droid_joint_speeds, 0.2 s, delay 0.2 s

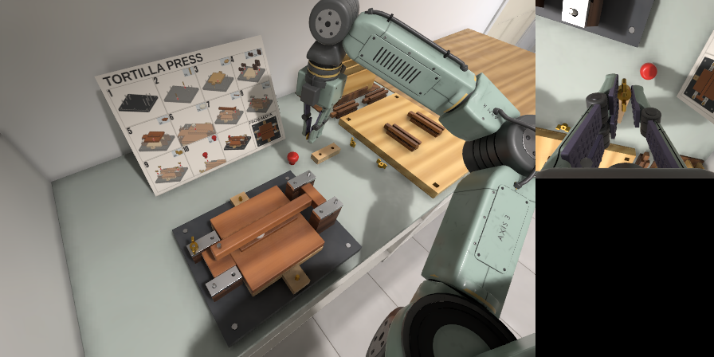R joints 54 111 -68 95 113 -109 -77, 693 -20 1039, 1 -1 -100, 81 58 0, 13. Torso joints 598. Base. Camera 261 218 1444, 60 -19 -78, -26 -96 3

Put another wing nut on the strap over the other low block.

[-0.20, 0.02, 0.22, 0.50, 0.26, 0.04, -0.04, 1.00, 0.001, 0.000, 0.000, 0.00]
